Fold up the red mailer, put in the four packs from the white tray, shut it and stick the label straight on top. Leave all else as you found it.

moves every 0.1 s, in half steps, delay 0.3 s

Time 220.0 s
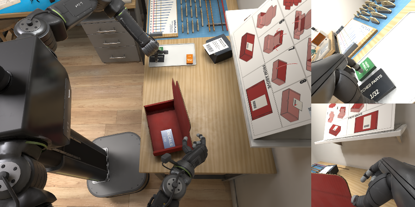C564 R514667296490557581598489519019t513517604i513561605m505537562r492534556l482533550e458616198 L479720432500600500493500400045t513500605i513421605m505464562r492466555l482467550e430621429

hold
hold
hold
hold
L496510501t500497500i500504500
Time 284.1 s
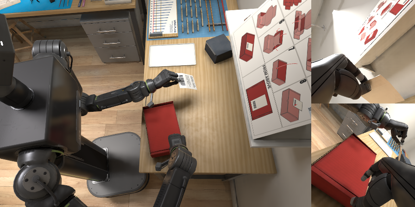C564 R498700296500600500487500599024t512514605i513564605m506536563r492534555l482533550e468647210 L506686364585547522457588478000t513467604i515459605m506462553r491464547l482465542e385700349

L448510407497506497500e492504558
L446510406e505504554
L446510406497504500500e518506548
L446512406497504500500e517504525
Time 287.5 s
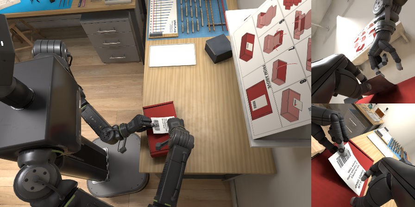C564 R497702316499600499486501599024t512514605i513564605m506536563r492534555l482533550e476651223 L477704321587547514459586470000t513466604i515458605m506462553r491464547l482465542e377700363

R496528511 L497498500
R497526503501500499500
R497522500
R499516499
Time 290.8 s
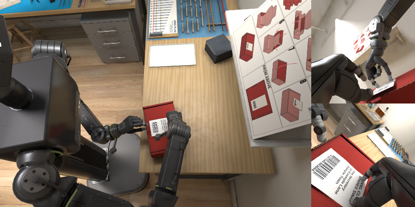C564 R496709325500600501486499599023t512515604i512564605m506536563r492534555l482533550e478655233 L465705321587548512455586477009t512476605i513445605m506463562r491466555l482468550e369698369

R459514493t502503500 L457480597506522516500
R452514491 L461478595502518514500
R451514490t503500501i502500500 L475482565499512508500
R451514490t503499501i502499500
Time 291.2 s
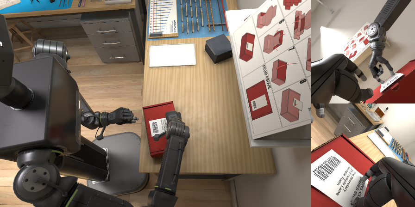C564 R495709324501600501486499599021t511517604i511565605m506536563r492534555l482533550e478655232 L454702329583556504444583497009t512476605i513445605m506463562r491466555l482468550e360689388

R450514488t505498501 L498498507
R451514487t507497501
R453512489t507496501
R453512489i501498501
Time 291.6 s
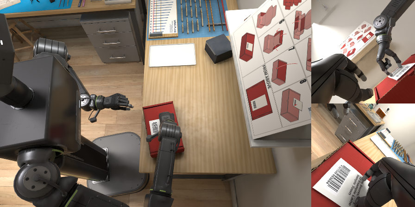C564 R487709324501600501486499599020t509518604i512565605m506536563r492534555l482533550e476656229 L449699342579561496439579503009t512476605i513445605m506463562r491466555l482468550e359677406

R451512490t506496501
R455512489t505497501
R468512491t504497501
R481508493t503498500i502499500
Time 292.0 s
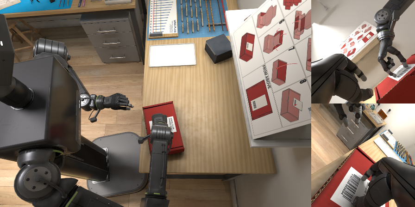C564 R480710322501600500486500599022t512516604i512565605m506536563r492534555l482533550e475657227 L449699342579561497439579502009t512476605i513445605m506463562r491466555l482468550e359678406

R489488496t503498500e504488499
R495466491
R506454465503504500500t499501500
R520458432506510500500t497502500i499501500
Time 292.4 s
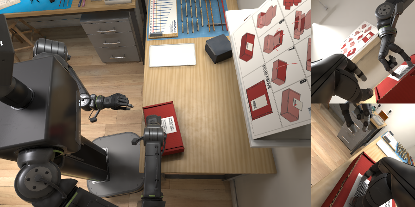C564 R474710321501600501486500599024t514514605i513564606m506536563r492534555l482533550e473658225 L449699342579561497439579502009t512476605i513445605m506463562r491466555l482468550e359678406

R527466410508514501500t496502500
R532470403508514501500
R532472403508514501500
R533472404508514501500
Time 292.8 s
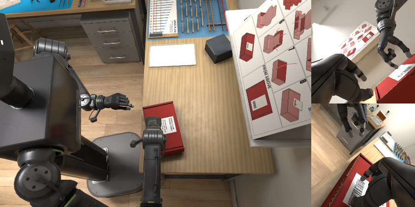C564 R475704316500600502489498599024t515513605i514563606m506536563r492534555l482533550e472653219 L450699342579561497439579502009t512476605i513445605m506463562r491466555l482468550e359677406

R533472404508514501500
R532472403508514501500
R532472403508514501500
R530474410507514499500
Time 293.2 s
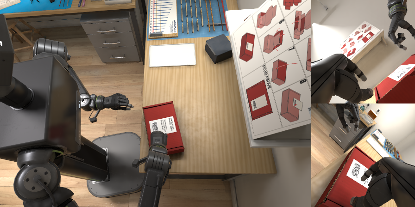C564 R481698298500600508498492600023t513515605i513564606m506536563r492534555l482533550e461646203 L449699342579561497439579502009t512476605i513445605m506463562r491466555l482468550e359677406

R521482439
R509490471
hold
hold
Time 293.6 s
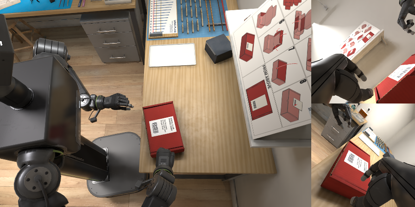C564 R487693281501599513507487599023t513515605i513564606m506536563r492534555l482533550e448638192 L449699342579561497439579502009t512476605i513445605m506463562r491466555l482468550e359677406

hold
R509510543496494501500
R519520585493488501500e583536558
R525528616490482501500
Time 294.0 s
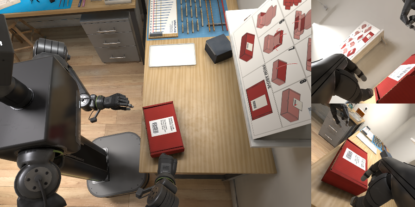C564 R489692278502599514508486599023t513515605i513564606m506536563r492534555l482533550e446637190 L449699342579561497439579502009t512476605i513445605m506463562r491466555l482468550e359677406

R529528624489482499500
R528528625487482498500
R526528623489482496500
R524528621490482498500
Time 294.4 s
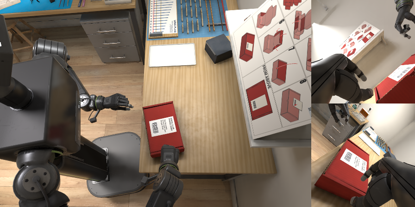C564 R491695289500599510502490599023t513515605i513564606m506536563r492534555l482533550e457642198 L449699342579561497439579502009t512476605i513445605m506463562r491466555l482468550e358678406

R518530615490484498500e564522617
R510534596e544518598
R501536571497494497500
R495532539
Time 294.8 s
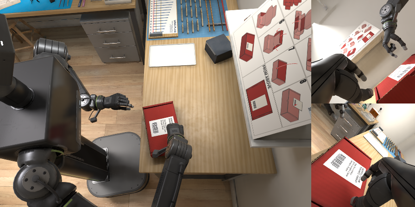C564 R497701311499600503491497600023t513515605i513564606m506536563r492534555l482533550e473649219 L449699342579561497439579502009t512476605i513445605m506463562r491466555l482468550e358678406

R495528515
R497524503
R499522499
R499516499
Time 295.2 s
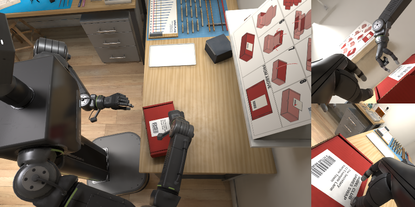C564 R498707325500600500485500599023t513515605i513564606m506536563r492534555l482533550e479652233 L449699342579561497439579502009t512476605i513445605m506463562r491466555l482468550e359677406

Ri499500500
hold
R500512497t500501500
R500492497
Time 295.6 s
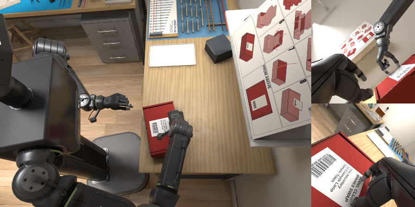C564 R498709325501600500485500599023t512514605i513564605m506536563r492534555l482533550e479654234 L449699342579561497439579502009t512476605i513445605m506463562r491466555l482468550e359677406

R499468490500502500500i500501500
R494456460503506500500
R485456423506510500500
R478466397508514501500
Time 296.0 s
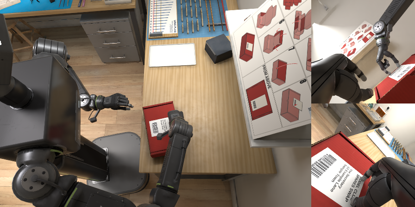C564 R498709325500600500485500599023t512515605i512564605m506536563r492534555l482533550e479654234 L449699342579561497439579502009t512476605i513445605m506463562r491466555l482468550e359677406

R477470387508514501500e440470387
R479472385508514501500
R477472387510514502500
R477472387510514502500
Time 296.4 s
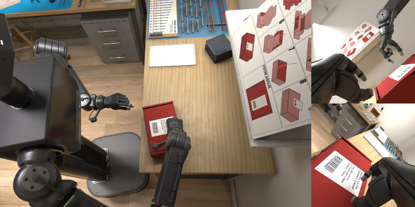C564 R496701312501600504492496600023t512515605i513564605m506536563r492534555l482533550e475650221 L449699342579561497439579502009t512476605i513445605m506463562r491466555l482468550e359677406

R477472387508514501500
R477472387507514502500
R480474395507514502500
R486482427
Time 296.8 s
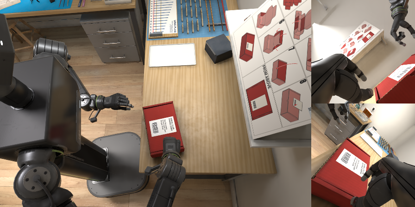C564 R492696292501600510501490600023t512515605i513564605m506536563r492534555l482533550e461644202 L450699342579561497439579502009t512476605i513445605m506463562r491466555l482468550e359677406

hold
R496498490501500501500
hold
L499500501
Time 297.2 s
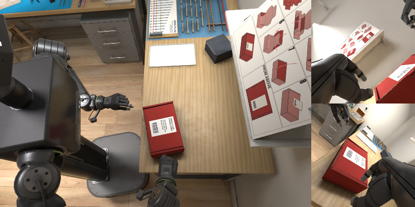C564 R489692275502599514508486599023t512515605i513564605m506536563r492534555l482533550e445637190 L449699342579561497439579502009t512476605i513445605m506463562r491466555l482468550e359677406

hold
R499498501
hold
hold
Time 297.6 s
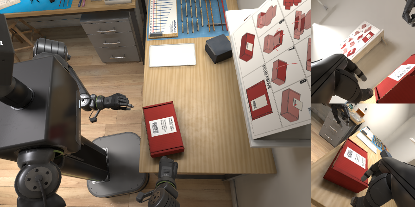C564 R489692275501599514508486599023t512515605i513564605m506536563r492534555l482533550e444636189 L449699342579561497439579502009t512476605i513445605m506463562r491466555l482468550e359677406

hold
hold
hold
hold
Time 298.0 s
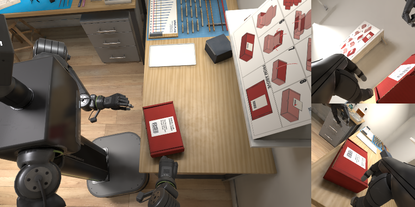C564 R489692275501599514508486599023t512515605i513564605m506536563r492534555l482533550e444636189 L449699342579561497439579502009t512476605i513445605m506463562r491466555l482468550e359677406

hold
hold
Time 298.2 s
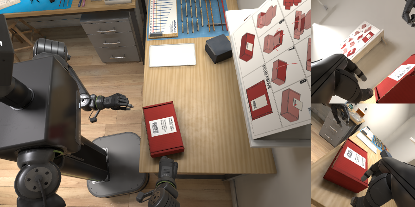C564 R489692275501599514508486599023t512515605i513564605m506536563r492534555l482533550e444636189 L449699342579561497439579502009t512476605i513445605m506463562r491466555l482468550e359677406

hold
hold
hold
hold
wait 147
done
